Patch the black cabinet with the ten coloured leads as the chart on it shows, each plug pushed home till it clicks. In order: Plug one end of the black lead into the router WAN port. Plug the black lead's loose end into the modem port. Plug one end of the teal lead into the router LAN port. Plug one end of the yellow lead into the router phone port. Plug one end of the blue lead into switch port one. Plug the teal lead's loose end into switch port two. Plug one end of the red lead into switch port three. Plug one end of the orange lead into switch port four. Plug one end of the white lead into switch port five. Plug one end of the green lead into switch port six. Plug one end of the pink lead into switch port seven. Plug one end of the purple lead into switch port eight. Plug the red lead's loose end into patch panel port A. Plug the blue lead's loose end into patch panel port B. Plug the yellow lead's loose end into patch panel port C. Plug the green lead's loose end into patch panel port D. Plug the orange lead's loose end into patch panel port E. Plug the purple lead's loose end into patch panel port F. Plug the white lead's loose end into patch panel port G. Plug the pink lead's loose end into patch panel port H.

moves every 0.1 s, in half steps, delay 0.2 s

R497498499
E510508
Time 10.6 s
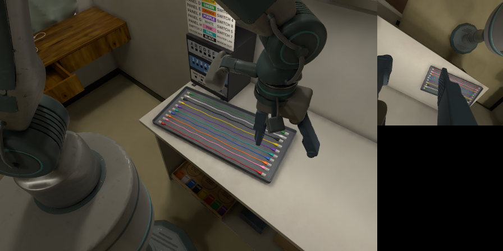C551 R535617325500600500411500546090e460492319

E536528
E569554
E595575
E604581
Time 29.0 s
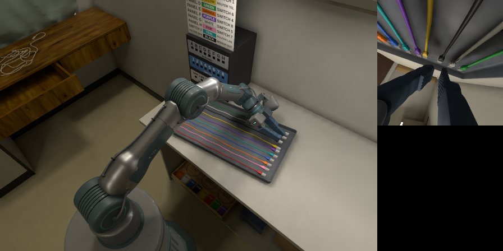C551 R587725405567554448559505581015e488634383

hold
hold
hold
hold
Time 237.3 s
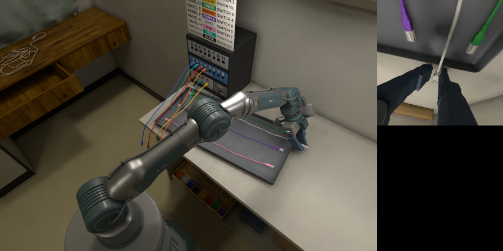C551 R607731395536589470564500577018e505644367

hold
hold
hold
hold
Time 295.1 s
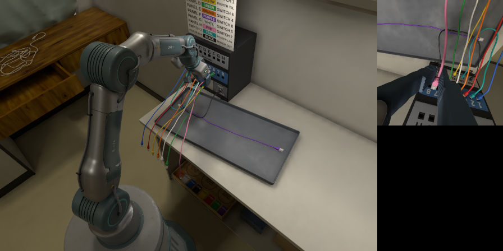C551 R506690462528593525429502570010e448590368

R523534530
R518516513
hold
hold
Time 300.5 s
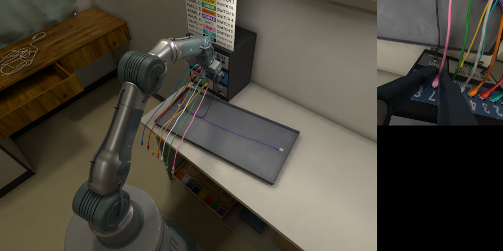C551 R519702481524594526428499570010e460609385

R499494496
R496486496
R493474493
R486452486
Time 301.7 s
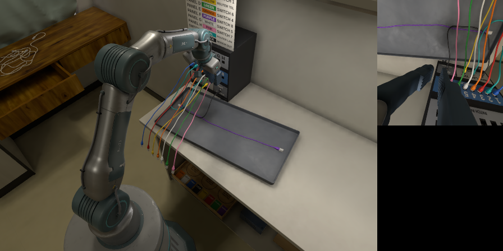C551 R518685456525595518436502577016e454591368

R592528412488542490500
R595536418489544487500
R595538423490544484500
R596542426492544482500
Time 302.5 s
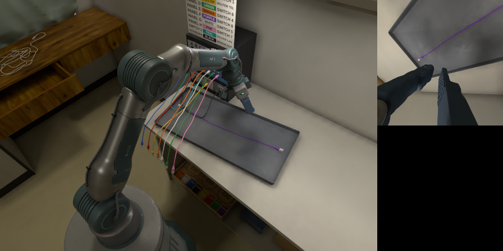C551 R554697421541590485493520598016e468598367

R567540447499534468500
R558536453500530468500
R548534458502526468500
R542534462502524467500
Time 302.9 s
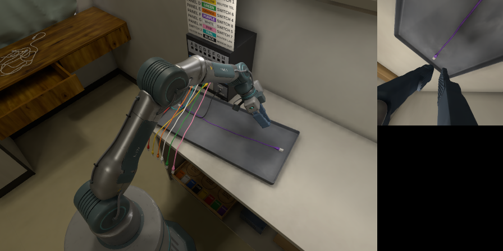C551 R570707408552580469525520595016e477606370

R537534465504520466500
R532536467507516467500
R527534470508514469500
R524534476509512472500
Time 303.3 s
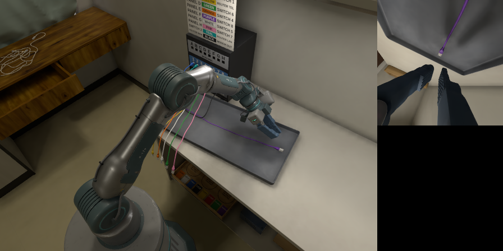C551 R580714400562568461545510589016e482614372

R521530480511508474500
R512518485507504481500
R504504492
hold
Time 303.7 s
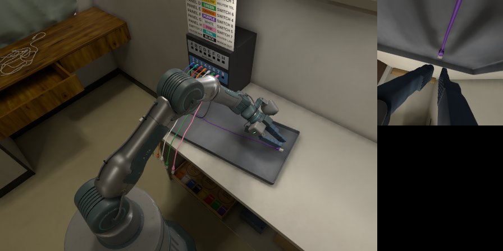C551 R585722394572556459553494585016e486620374

hold
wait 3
R498498501
hold
hold
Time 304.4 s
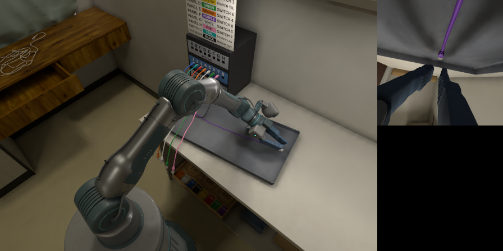C551 R586723394573554459553492584016e487621374

R497496500
hold
R497500500502500499500
R496512498503496497500
R496524498506492498500
R497524497506494498500
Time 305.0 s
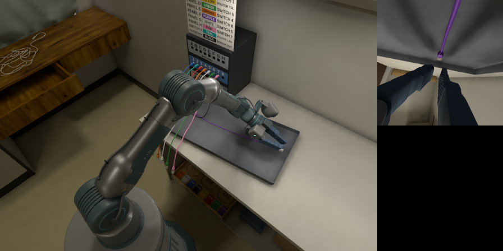C551 R586724394574554460553491584016e487621375

R499518498
R500514500
R500510500502498499500
R497506497506498495500
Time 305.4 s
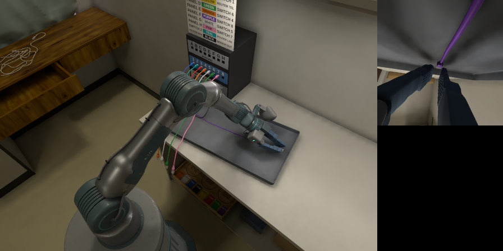C551 R586729394576554464550488586016e488622375

R495502497512500492500
hold
hold
hold
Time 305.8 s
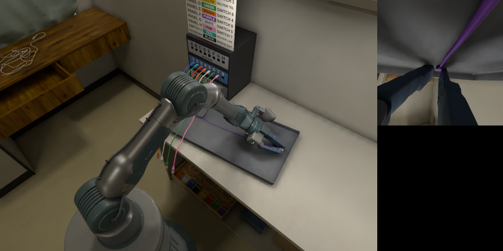C551 R586730393578553467549481585015e488622374

R497500500501500501493
hold
hold
hold
R499496499
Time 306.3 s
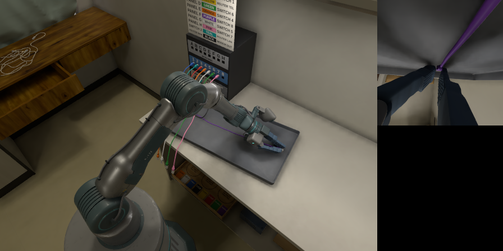C551 R586730393578554467549481585010e488622374

R499488499
R499476499
R497468500
R497472500
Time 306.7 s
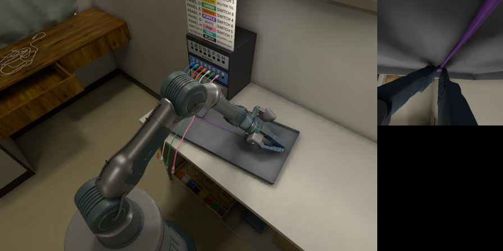C551 R586730393578554467549481585010e488621374

R499484499
hold
R499498499
hold
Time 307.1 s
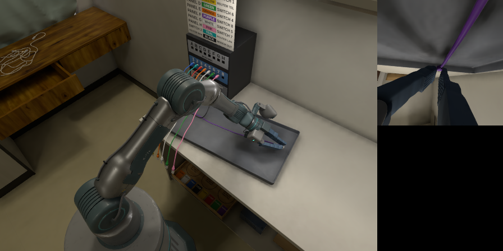C551 R586725393578554467549481585010e486618373

R510492493
R531482479
R549480466500502500500
R557488460500504500500
R557498463500506500500
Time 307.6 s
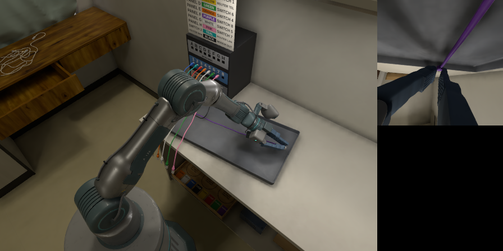C551 R588724392578554467549481585010e488618371

R548500469501504499500
R536504476501502499500
R522508485
R511510491498500499509
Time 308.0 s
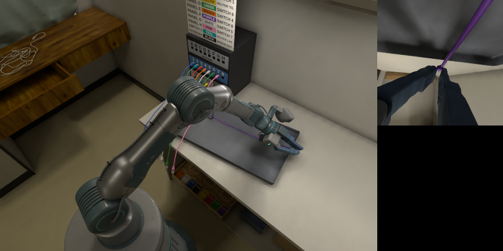C551 R600723384576554465552481583010e494622367

hold
R497498500
hold
hold
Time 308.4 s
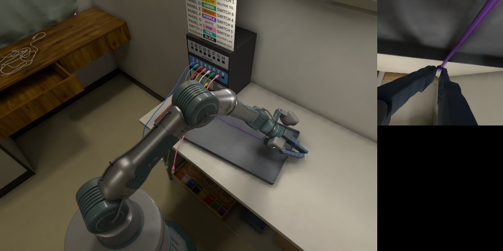C551 R604725382577554464552481583013e496624366

hold
R497500500500502506500
R494504500497506516500
R492506503497508524500
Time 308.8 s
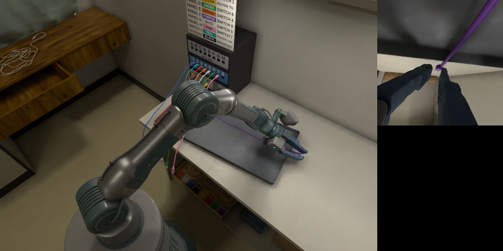C551 R604725382577553464552481583019e496624366

R490508504499506527500
R490508504504504530500
R490508504506504530500
R490508506509500532500
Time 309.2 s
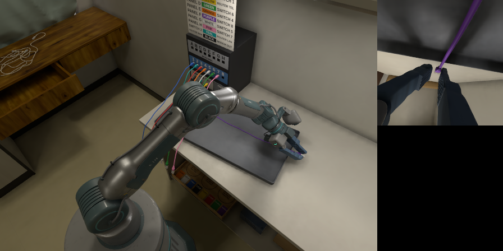C551 R603727383566564460558490581019e497626366

R489510506511498532500
R489508506515496532500
R489508508516494531500
R490506507518492529500
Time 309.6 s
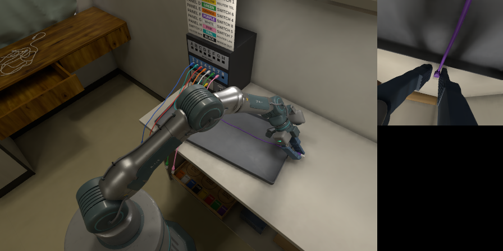C551 R601729384549579464560499580019e499627364

R490506507521490527500
R492504506518490519500
R493500504509494511500
hold
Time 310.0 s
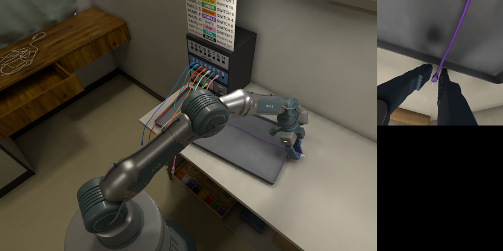C551 R599732385533592477555501584019e502628360

hold
hold
hold
R496500498498510497500
R493500497497520495481
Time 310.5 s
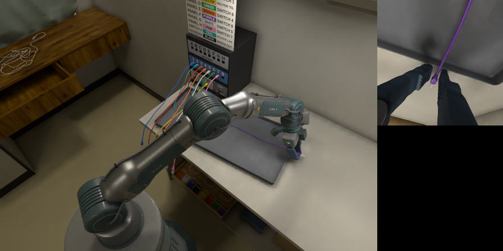C551 R599732386529594482553500585019e503629358

R493500497497516495500
hold
hold
R497492500
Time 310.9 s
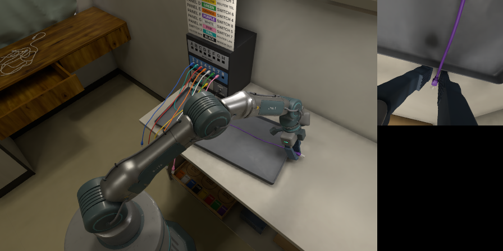C551 R598733386529593478560500580011e503630360

R496474501
R494450502
R492430503
R490422503502498499500
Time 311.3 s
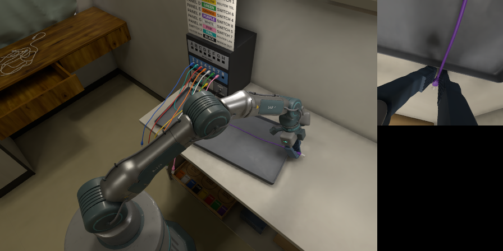C551 R598731385530593477561500579010e503628359

R479410509502494499500
R468400511503492498500
R459394515503490498500
R454398515502490499500
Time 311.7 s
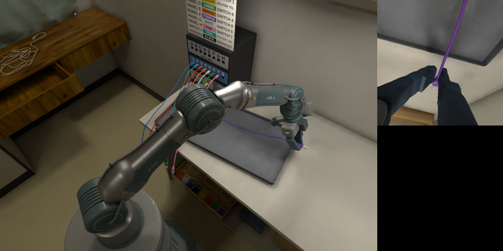C551 R596715386531593479559499581010e498619358

R451400517502490499500
R450402519503488498500
R448402519503486498500
R448402518502486496500
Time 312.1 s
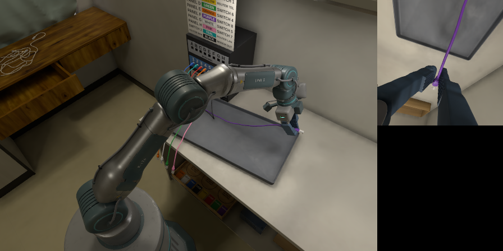C551 R588694390534593483553496585010e487604354

R446404518502486496500
R443404517504486495500
R443404516504484495500
R441404516504482496500
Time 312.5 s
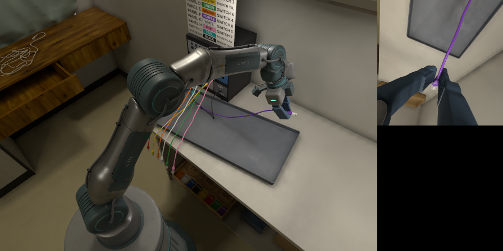C551 R577673394538592489543493590010e474592350

R439408515502482495500
R436410512502482495500
R433410511504480494500
R433412509504480494500
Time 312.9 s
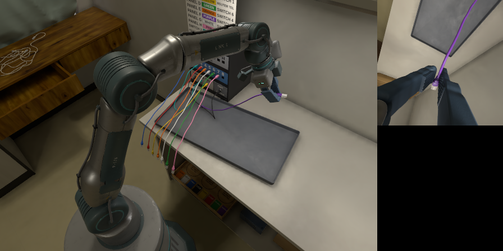C551 R565653398543590497531489594010e460583344

R432412509504478492500
R429416507504478493500
R425418506502476491500
R423420502502474491500
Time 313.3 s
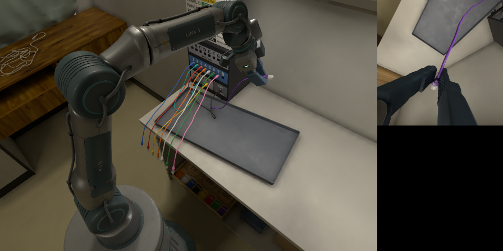C551 R551635400548588506516485598010e446576336

R419424499503472491500
R415428493501472492500
R413434486499472490500
R414440473500472490500
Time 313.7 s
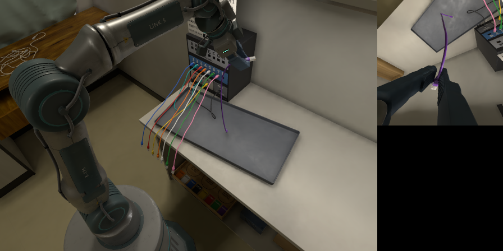C551 R535618401552584517496483598010e432572325

R414448458498474492500
R414452450499476492500
R415458447499478490500
R413462444500478488500
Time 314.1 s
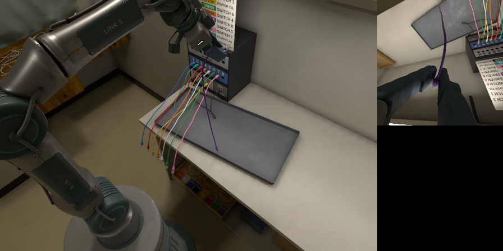C551 R516605396554580527475484595010e417572310

R410470446499474487500
R407480448497472489500
R408498461493470489500
R411516470491466492500
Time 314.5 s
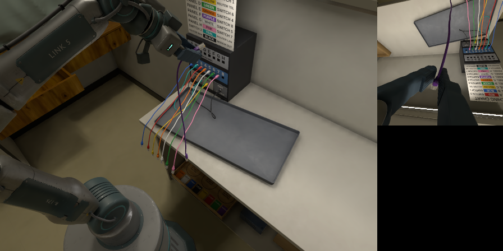C551 R498597385555575537457488589010e402576293

R415538480489464494500
R426548486488466497500
R455534493491480498500
R483512498496492502500
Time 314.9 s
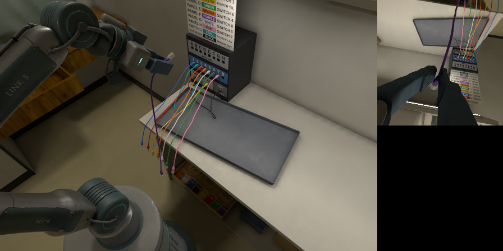C551 R479600378551573546436497577010e393584276

hold
hold
hold
hold
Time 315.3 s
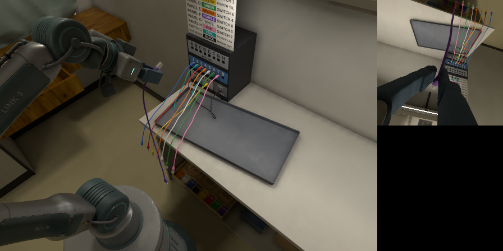C551 R473605377547574548429500570010e392587271

R501498501
hold
hold
hold
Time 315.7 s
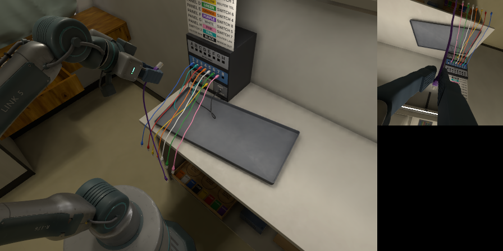C551 R473605377547574547429500571010e392587271

hold
hold
hold
hold
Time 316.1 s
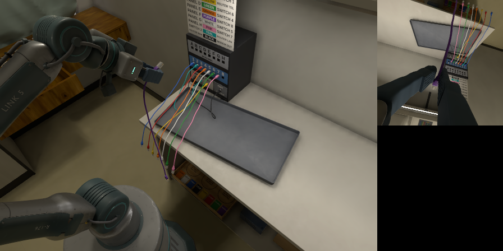C551 R473605377547574547429500571010e392587272

R501544501496502504500
R503590503492504511500
R507610507489504514500
R512606511486506514500
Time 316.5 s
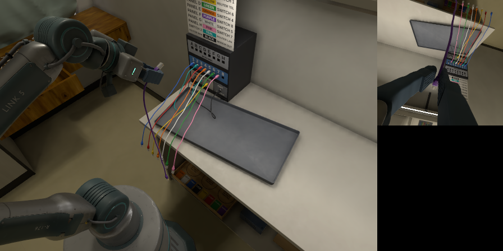C551 R473608377546575546430500571010e392586272

R517604516486506515500
R525598523486506515500
R539584535485508513500
R554570548485508514500
